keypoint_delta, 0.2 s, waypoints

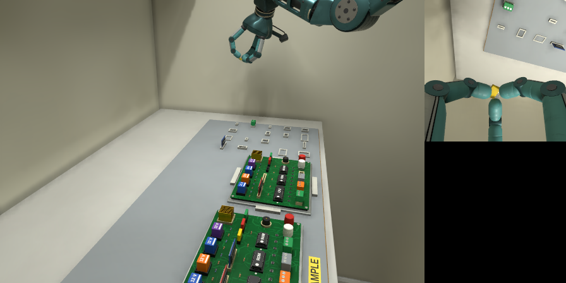R 94 153 1064, -44 90 6, -45 -16 -88, 13, tips 0 -15 136, 13 8 137, -13 8 137. Base. Camera 388, 0 38 92, 100 0 0

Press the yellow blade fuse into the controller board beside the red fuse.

R500480500494498488506502512t500503498i495497496m506497496 B500500500
